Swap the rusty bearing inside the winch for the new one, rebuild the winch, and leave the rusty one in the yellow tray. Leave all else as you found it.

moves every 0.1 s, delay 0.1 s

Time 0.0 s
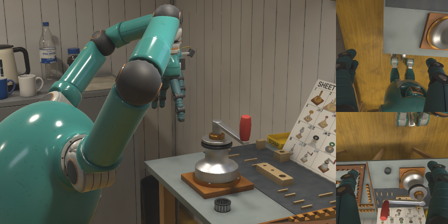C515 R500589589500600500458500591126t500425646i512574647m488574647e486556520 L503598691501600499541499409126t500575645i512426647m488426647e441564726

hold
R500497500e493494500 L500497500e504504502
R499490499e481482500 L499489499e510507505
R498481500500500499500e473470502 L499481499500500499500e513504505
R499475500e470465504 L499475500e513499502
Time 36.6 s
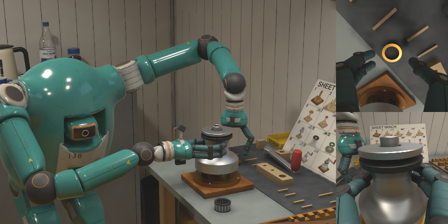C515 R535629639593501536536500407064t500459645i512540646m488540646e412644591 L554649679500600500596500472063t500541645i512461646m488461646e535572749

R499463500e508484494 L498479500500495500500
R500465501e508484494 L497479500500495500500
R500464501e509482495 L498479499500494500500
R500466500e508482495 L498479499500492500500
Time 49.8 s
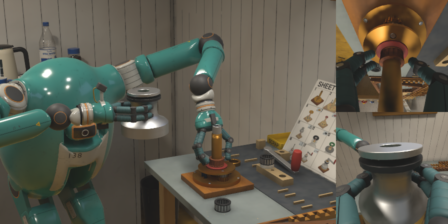C515 R482593611593500536536500407064t500459645i512540646m488540646e357606568 L536642640518589458592500539061t500540645i512461646m488461647e538569735

Lt500495500i500505500m500505500
Lt500495500i500505500m500505500
Lt500495500i500505500m500505500
Lt500495500i500505500m500505500
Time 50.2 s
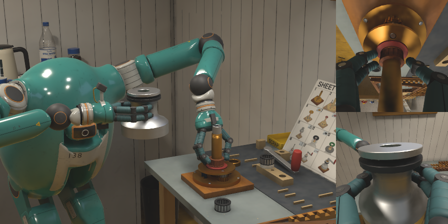C515 R482593611593500536536500407064t500459645i512540646m488540646e357606568 L536642640518589458592500539051t500535645i512466647m488466647e538569735

Lt500495500i500505500m500505500
Lt500495500i500505500m500505500
Lt500501500i500505500m500505500
Lt500497499i500502499m500502499
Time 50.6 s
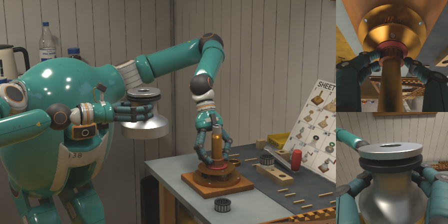C515 R482593611593500536536500407064t500459645i512540646m488540646e357606568 L535642640518589458592500539042t500531646i512472647m488472647e538569735

Lt500484495i500511497m500511497
Lt500471489i500520493m500520493
Lt500466485i500525491m500525491
Lt500468486
Lt500468486m500525491
Li500525492
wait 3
L499498500
hold
hold
L499492500
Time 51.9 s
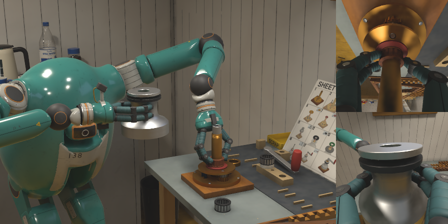C515 R482593611593500536536500407064t500459645i512540646m488540646e357606568 L536642640518589459592500540038t500528645i512473646m488473646e538569735

L499486500
L499478500
L499473500
L499467500
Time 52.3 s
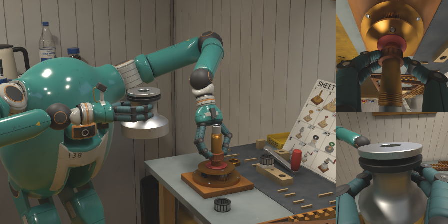C515 R482593611593500536536500407064t500459645i512540646m488540646e357606568 L536636640518589459592500539038t500528645i512473646m488473646e537568736

L499465500
L499465500
L499467500e495489502
L499466500e495489501
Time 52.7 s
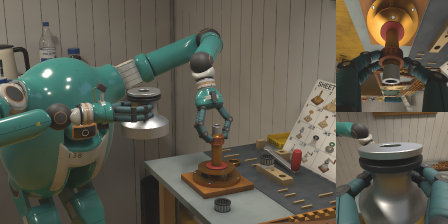C515 R482593611593500536536500407064t500459645i512540646m488540646e357606568 L535622640518589458592500539038t500528645i512473646m488473646e536565738

L499464500e495489501
L500461501
L503463505
L514477517500498500500
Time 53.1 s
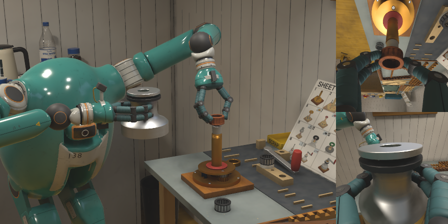C515 R482593611593500536536500407064t500459645i512540646m488540646e357606568 L535606640518589458592500539038t500528644i512473646m488473646e533560739

L524493530
L530504538500498500500
L531510540501498500500
L531514539501498500500
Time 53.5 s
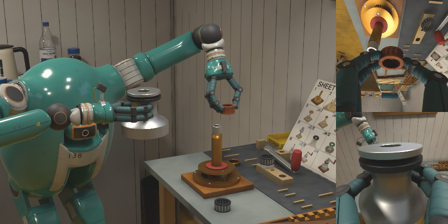C515 R482593611593500536536500407064t500459645i512540646m488540646e357606568 L546604653519589458591500542038t500528644i512473646m488473646e532563749

L530517538
L530518537500499500500
L530519537
L530519537500499500500
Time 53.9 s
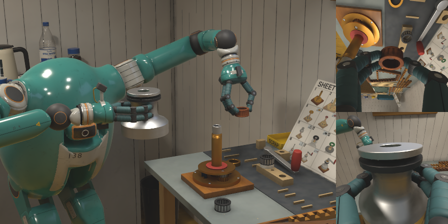C515 R482593611593500536536500407064t500459645i512540646m488540646e357606568 L560611670519589459590500543038t500528644i512473646m488473646e529570763

L530519537
L530518537
L530518537500499500500
L530519537e493509513
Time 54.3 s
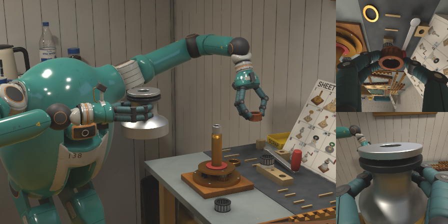C515 R482593611593500536536500407064t500459645i512540646m488540646e357606568 L573620686520589459590500544038t500528644i512473646m488473646e524574773

L530519538
L529518537500499499500
L529519537
L530519537501499500500
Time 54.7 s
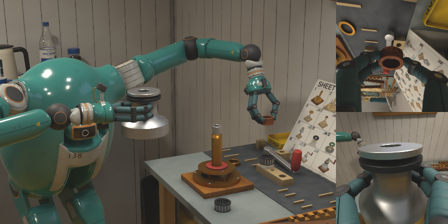C515 R482593611593500536536500407064t500459645i512540646m488540646e357606568 L587628702521589459589500545038t500528644i512473646m488473646e521577778

L530519537
L530519537500499500500
L530518536
L527516533
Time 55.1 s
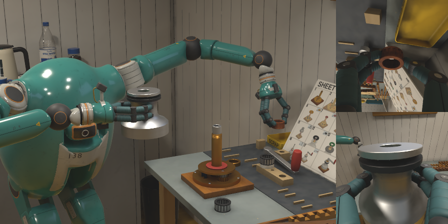C515 R482593611593500536536500407064t500459645i512540646m488540646e357606568 L600637719521589460589501546038t500528644i512473646m488473646e521577778

L523514529500499500500
L517510522
L511506514
L505503507
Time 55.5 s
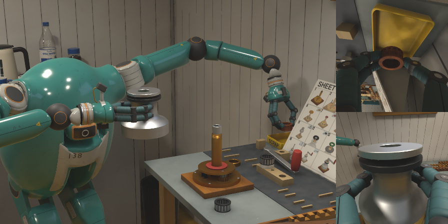C515 R482593611593500536536500407064t500459645i512540646m488540646e357606568 L609642730521589460588501547038t500528644i512473646m488473646e525577773

hold
Lt500469488i500525491m500526491
hold
L500500500
L501504502
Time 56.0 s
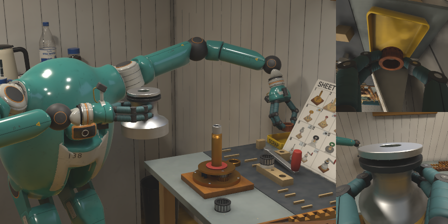C515 R482593611593500536536500407064t500459645i512540646m488540646e357606568 L610643731521589460588500547037t500528644i512474646m488473646e526577772

L503510504
L504517505
L505521505500500499500
L503522504
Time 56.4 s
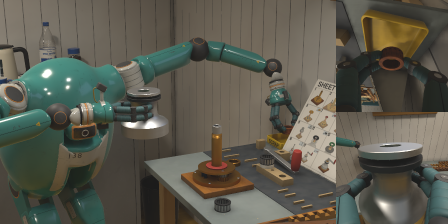C515 R482593611593500536536500407064t500459645i512540646m488540646e357606568 L611647732521589460588501547037t500528645i512474646m488473646e527578770

L501520502
L500516501
L499510500
L499505500
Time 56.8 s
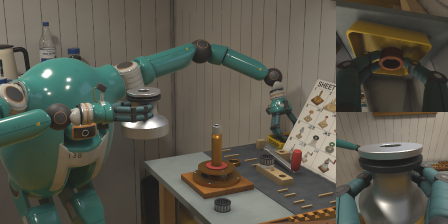C515 R482593611593500536536500407064t500459645i512540646m488540646e357606568 L612656733522589460588500547037t500528645i512474646m488473646e530579767

hold
hold
hold
L500503500t500484495i500513496m500514496
Lt500501500i500501500m500501500
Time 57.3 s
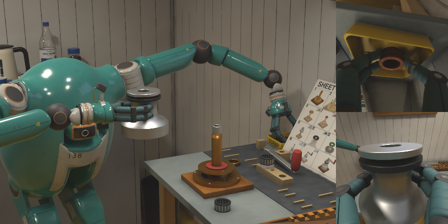C515 R482593611593500536536500407064t500459645i512540646m488540646e357606568 L612657733522589460588500547037t500528645i512474646m488473646e530579767

Lt500502500i500499500m500499500
Lt500502500i500497500m500497500
L500502501t500502500i500496500m500496500
Lt500504500i500493501m500494500
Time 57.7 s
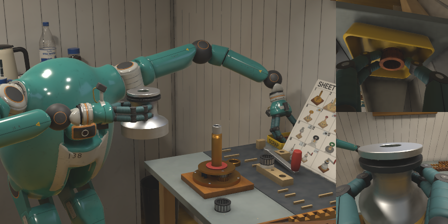C515 R482593611593500536536500407064t500459645i512540646m488540646e357606568 L612658733522589460588500547042t500531645i512473645m488471646e530579766

Lt500505500i500491501
Li500490501
Lt500502501i500490502
Lt500502501i500491502
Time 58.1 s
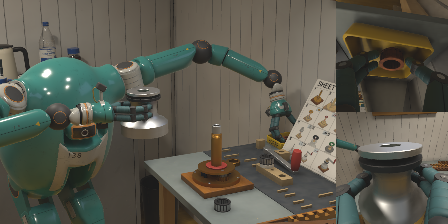C515 R482593611593500536536500407064t500459645i512540646m488540646e357606568 L612658733522589460588500547050t500534645i512468645m488466646e530580766

L500498500t500502501i500492502
L500491500i500492502
Rt500535491i500471493m500471493 L500478499t500502500i500496500
L499464499t500501500i500503500
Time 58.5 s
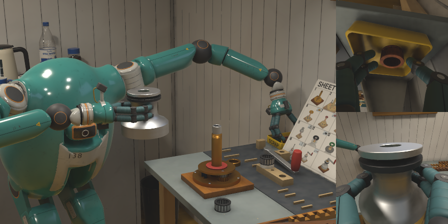C515 R482593611593500536536500407064t500459645i512540646m488540646e357606568 L612655733521589460588500547056t500536646i512460648m488466646e530579767

L495458493t500499500i500505499
L488458482t500499500
L482465471
L476474463500501500500
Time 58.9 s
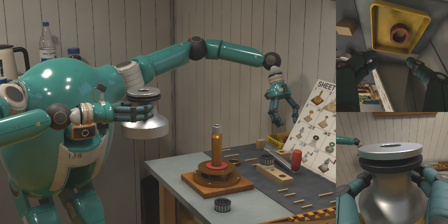C515 R482593611593500536536500407064t500459645i512540646m488540646e357606568 L609637727522589460588500547054t500536646i512464647m488466646e525577772

L473480458i500501500
L473482457
L473482456
L473482456500501500500
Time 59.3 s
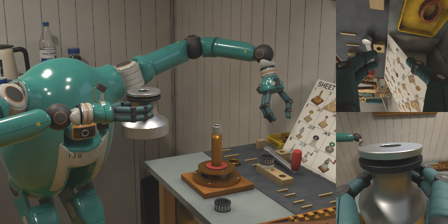C515 R482593611593500536536500407064t500459645i512540646m488540646e357606568 L597628709522589460588499547053t500536646i512465647m488466646e523576775

L473482457
L472482457
L473482457499501501500
L473482457
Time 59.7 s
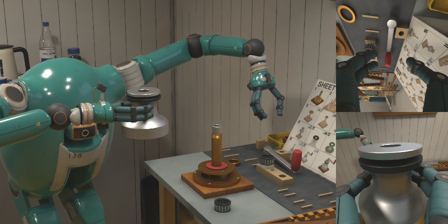C515 R482593611593500536536500407064t500459645i512540646m488540646e357606568 L585620690521589460589499546053t500536646i512465647m488466646e525574772

L473482457500501500500
L473482457e510491477
L473482457500501500500e510489474
L472481457e509488472
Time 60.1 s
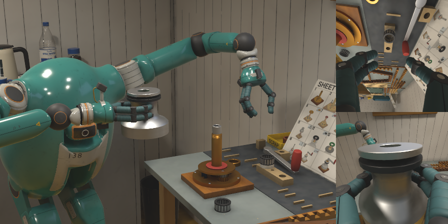C515 R482593611593500536536500407064t500459645i512540646m488540646e357606568 L574612670520589460590500544053t500536646i512465647m488466646e530572763

L473484457
L473485456499501500500
L473489455
L474494454500501500500
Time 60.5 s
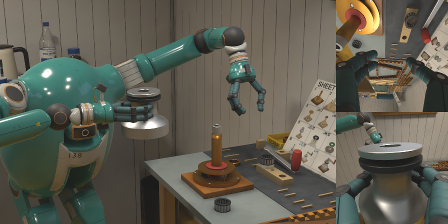C515 R482593611593500536536500407064t500459645i512540646m488540646e357606568 L562605651520589459590500543053t500536646i512465647m488466646e534567749

L475500453e503490458
L476505453499501500500e500490458
L477510453
L478515454
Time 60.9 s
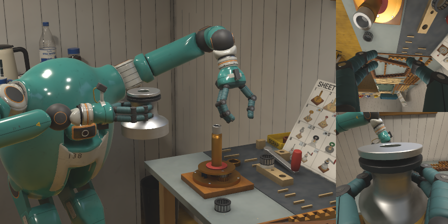C515 R482593611593500536536500407064t500459645i512540646m488540646e357606568 L551606630519589459591500542053t500536646i512465647m488466646e535562731

L480520455500501500500
L481522455
L481525457
L483529460499501499500
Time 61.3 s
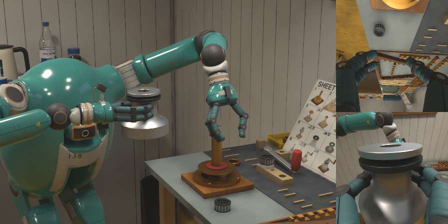C515 R482593611593500536536500407064t500459645i512540646m488540646e357606568 L542615609518589459591500542053t500536646i512465647m488466646e534564711

L486537468
L490545477500501500500e496516475
L494547487
L498545495499501500500
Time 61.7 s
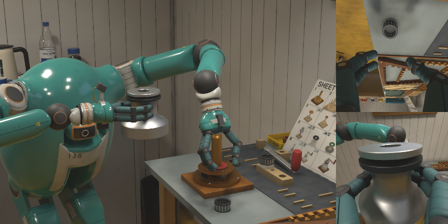C515 R482593611593500536536500407064t500459645i512540646m488540646e357606568 L537633596518590459591500540053t500536646i512465647m488466646e532570696

L499538500
L500526501
L499514501
L499505501
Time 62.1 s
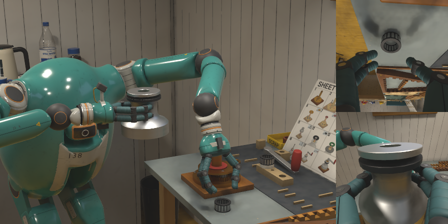C515 R482593611593500536536500407064t500459645i512540646m488540646e357606568 L537648596518589458592500540053t500536646i512465647m488466646e533577693

hold
L500500500
hold
L500502500t500505500i500495500m500494500
L499507499
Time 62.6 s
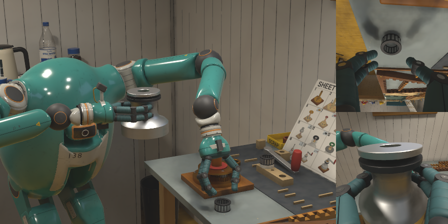C515 R482593611593500536536500407064t500459645i512540646m488540646e357606568 L537648596518589458592500540053t500536646i512465647m488465646e533578693

L499513499
L499516499
L500516500
L500514500
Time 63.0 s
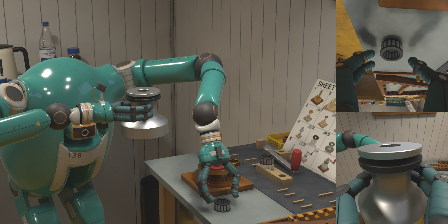C515 R482593611593500536536500407064t500459645i512540646m488540646e357606568 L536654595518589458592500540063t500540646i512461647m488460646e533581692

L499509500
hold
L500501501
hold
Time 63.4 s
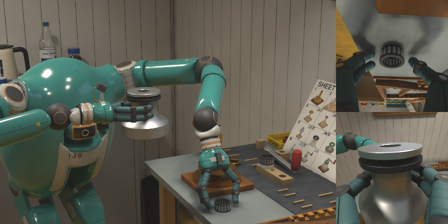C515 R482593611593500536536500407064t500459645i512540646m488540646e357606568 L536658595518589458592500540063t500540646i512461647m488460646e533583691

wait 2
Lt500496500i500504500m500504500
Lt500495500i500505500m500505501
Lt500495500i500505500
Lt500495500i500505500m500505500
Lt500495500i500505500m500505500
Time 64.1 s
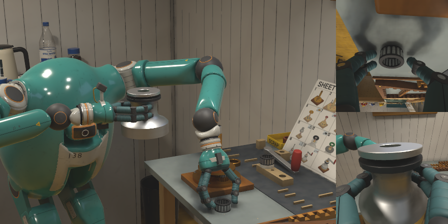C515 R482593611593500536536500407064t500459645i512540646m488540646e357606568 L536658595518589458592500540055t500536646i512464647m488464647e533583691

Lt500495500i500505500m500505500
Lt500495500i500505500m500505500
Lt500494500i500505500m500505500
Lt500494500i500505500m500505500
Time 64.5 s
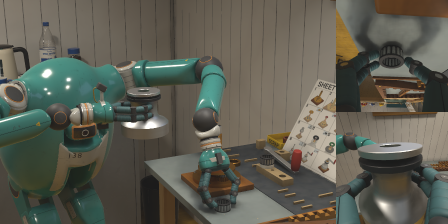C515 R482593611593500536536500407064t500459645i512540646m488540646e357606568 L536658595518589458592500540045t500531646i512469647m488469647e533583691

Lt500499500i500501500m500505500
Lt500494498i500504499m500504499
Lt500488496i500509498m500508498
Lt500482495i500513497m500511497
Lt500484495m500512497
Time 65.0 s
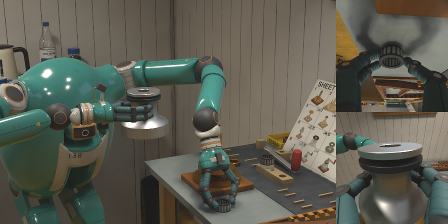C515 R482593611593500536536500407064t500459645i512540646m488540646e357606568 L536658595518589458592500540040t500529646i512471647m488471647e533583691

Li500513497m500513497
hold
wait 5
L500492500
L501483500e499489503
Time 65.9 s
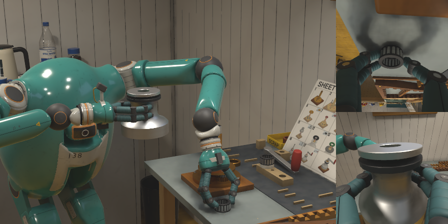C515 R482593611593500536536500407064t500459645i512540646m488540646e357606568 L536658595518589458592500540039t500528645i512472647m488472647e533583691

L504471499e498484502
L508462499
L516455501
L521452504
